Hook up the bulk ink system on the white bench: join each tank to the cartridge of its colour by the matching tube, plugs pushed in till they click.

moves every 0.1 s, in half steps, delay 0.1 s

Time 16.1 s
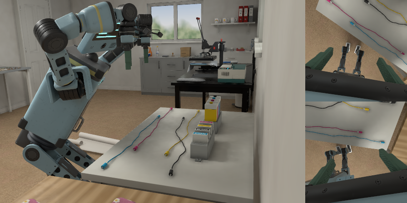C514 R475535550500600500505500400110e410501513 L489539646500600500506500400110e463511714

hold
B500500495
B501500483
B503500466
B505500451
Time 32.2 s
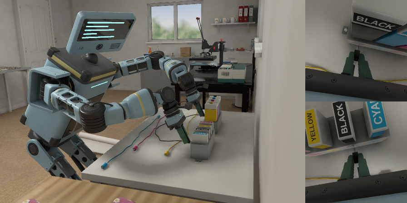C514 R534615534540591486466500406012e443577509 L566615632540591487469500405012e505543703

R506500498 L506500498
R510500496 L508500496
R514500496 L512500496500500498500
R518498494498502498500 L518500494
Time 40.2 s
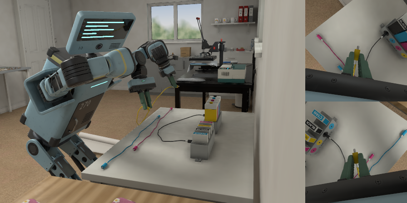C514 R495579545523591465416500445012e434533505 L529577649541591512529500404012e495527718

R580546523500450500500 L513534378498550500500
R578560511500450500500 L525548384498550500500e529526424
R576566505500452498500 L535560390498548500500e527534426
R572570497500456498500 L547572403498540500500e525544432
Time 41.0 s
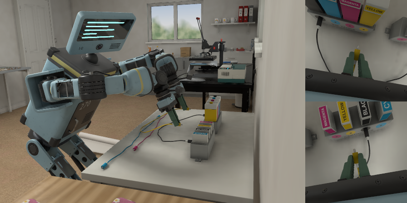C514 R527602550539591486465500406012e445549510 L542600603540591487469500405012e506540686

R540550486 L546558479
R530538490 L536544488
R520526492498500500500 L526530492
R510514494 L514516498
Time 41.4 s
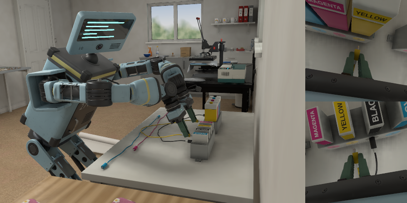C514 R536613547540591486465500406012e450556514 L551612597540591487469500405012e508549677

L504506500
hold
hold
R504498502 L502500500
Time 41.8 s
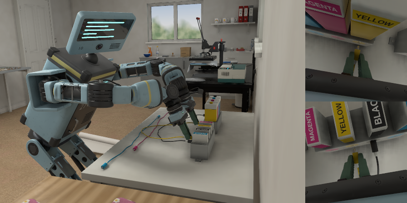C514 R538615546540591485465500406012e450557515 L553615597540591487469500405012e508550676

R506496502 L506500500
R508496502 L506500500
R508498498 L508500498
R510498496 L512500496
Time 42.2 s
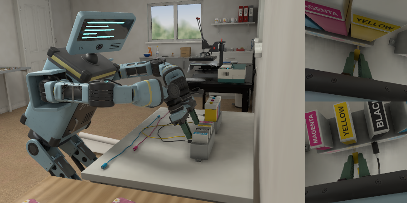C514 R539615546539591485465500406012e451557516 L554615597540591487469500405012e508551675

R514500494500500498500 L514500494500502498500
R520500494 L518500494498502498500
R526498488498500496500 L526500492498500496500
R532498486498500492500 L532500490498500494500
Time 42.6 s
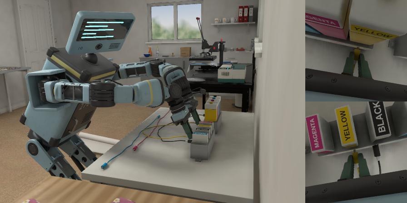C514 R541615546539591485465500406012e452557518 L556615596540591487469500405012e508552674

R538498484498500490500 L536500488496500492500
R538498484 L536500488
R538498484
hold
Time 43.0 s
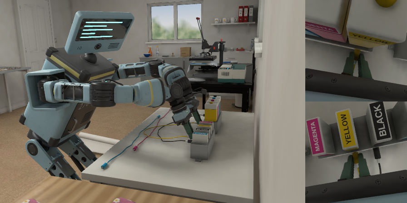C514 R542615546539591485466499406012e453558519 L557615596540591487469501405012e507553672

R532498486
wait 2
R514500492500502494500 L516500496496500496500
R498500500500502496500 L500500500498500498500
R496500500500500498500 L496500502
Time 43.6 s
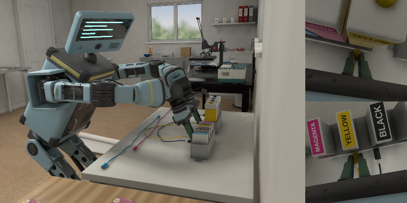C514 R542615546539591485466499406012e453558519 L557615596540591487469501405012e507552673

L498500502500500500500
R498500500
L498500502500500500500
hold
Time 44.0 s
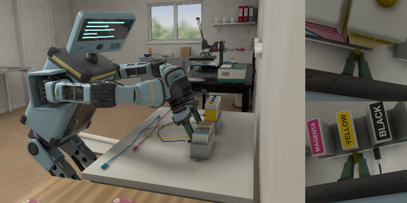C514 R542615546540591485466500406012e453557518 L557615596540591487469500405012e508552674

hold
R496498500500502500514 L498498502500500502514
hold
R496496500 L498496500
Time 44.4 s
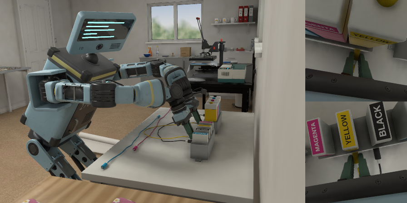C514 R542615546540591485465500406016e452557518 L557615596540591487469500405019e508552674

R498494500 L498494500
R494486502 L494484504
R486476504500502500500 L486472512500498500500
R474466504500512500500 L474462534500490500500
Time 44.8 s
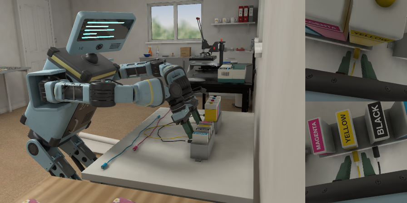C514 R541614546540591485465500406026e452556517 L557614596540591487469500405026e508551675

R462464504500526500500 L463460560500480500500e497456552
R448470501500538500500 L461468586500464500500
R436476497500546500500 L459480604500452500500
R430486495502550502500 L463488614500448500500
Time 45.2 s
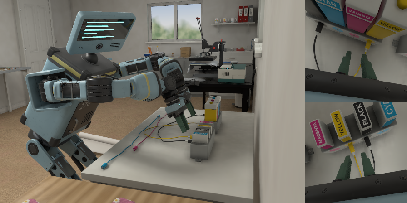C514 R533606547537590478449500414026e450551515 L549605608542591493484499401026e507543686

R428490493502550502500 L465494618502446502500
R426496491500550502500 L467502618502446502500
R426500491500550502500 L469504620500446500500
R426504491500550500500 L471506622500446502500e479500576
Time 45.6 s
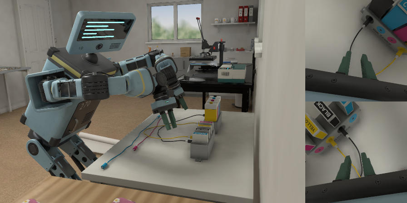C514 R517603545526591467421500439026e446549512 L541603633541590510524500403026e505540702

R424508491500550500500 L471508620500444502500e475498572
R424512489500550502500 L473512618502446502500
R426514487502550502500 L473514618502446502500
R430516489502550500500 L473518618500446500500
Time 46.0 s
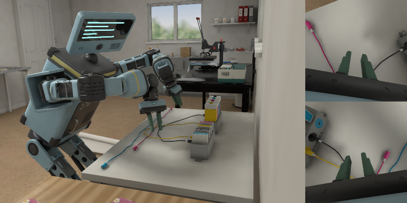C514 R500605543512590459404500473026e443549508 L535605660534591525560499420026e499540719

R430522489500550502500 L473520618502446500500
R434524491500546502500e486456496 L477520608502450500500e461518564
R444524491500542500500e486450498 L481522594500456502500
R458522494500536500500 L483524578500462500500
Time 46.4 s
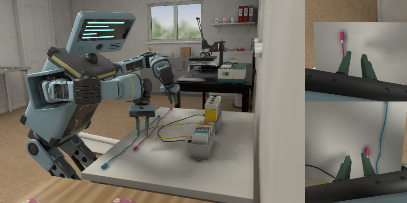C514 R487609542498591458400500505026e440548505 L530608682523591535584500446026e491545735

R468526496502526502500 L485526562502470500500
R480524496502516500500 L492524538502484500500
R488522498500508500500 L496522522
R494512500 L498514510
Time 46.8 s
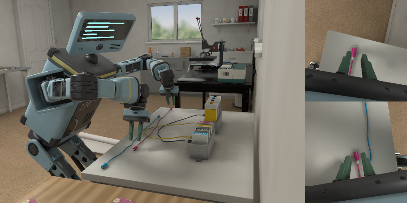C514 R478614540488591460404500529026e438548504 L526614698513591540596500470026e485550743

hold
hold
hold
R506510500 L500510500500498500500
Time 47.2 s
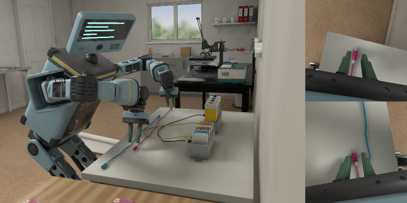C514 R477616540487591460405500530026e438549503 L526616700513591541596500471026e484551744

R512520498 L498522500
R510526498 L498526500
R504526498500502500500 L500524498e506500494
R500524500 L500520498498498500500
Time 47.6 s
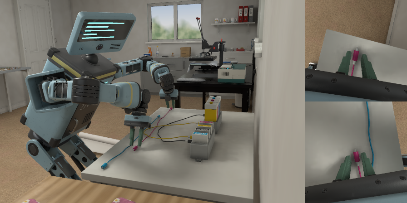C514 R479620540487591460405500531026e439551504 L525621700512590541596500471026e485552744

R500516500 L500516500
R500510500 L500512502
hold
hold
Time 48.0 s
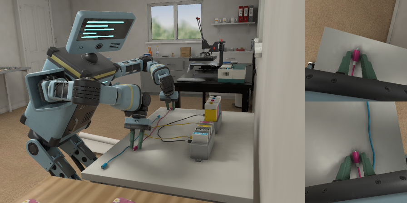C514 R479623540487590459405500531026e440552504 L525623699512591540596500472026e486552743

R500506500500500500474 L500504502500500500474
hold
hold
L504504500
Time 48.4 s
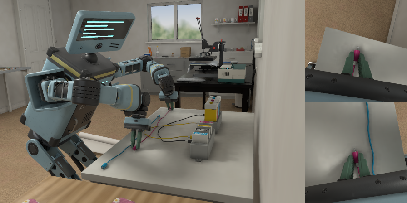C514 R478623540487590459405500531012e440552505 L525623700512591540596500472012e486552743

hold
hold
R514496496502496500500 L518494494500504500500
R526486492502488500500 L534482484500510500500
R536476490500478500500 L544468471500522500500
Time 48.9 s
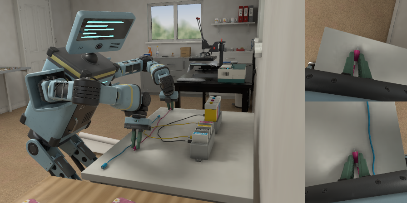C514 R479622540487591460405500530012e440552505 L526623699512591540596500471012e486552743

R542470494498466500500 L548460457500536500500
R552464499498458498500 L551458439500548500500
R562462503500452498500 L551458423500552498500e529472454
R566464509500450500500 L543464410500554498500e529470450
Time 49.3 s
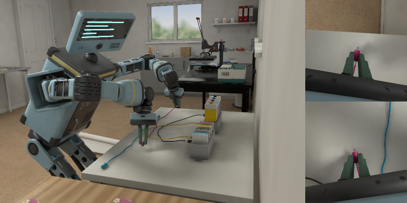C514 R489616538497590458400500507012e441548506 L537615690521591536585500448012e491548737

R566468515500448500500 L533470404500554500500e529476446
R566472523500448500500 L527474400500554500500e527482448
R564476527500450500500 L523480398500554500500e525486448
R566480531500450498500 L519486396500554500500e523488448
